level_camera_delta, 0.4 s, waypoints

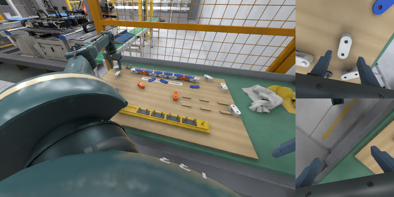R 366 280 49, 0 100 0, -64 0 77, 110. L -234 377 719, 2 99 13, -98 -1 19, 56. Base. Head 50 44. Camera 458, 0 70 72, 100 0 0

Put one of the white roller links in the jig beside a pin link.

R500500500 L500504502501500500500 B500500500
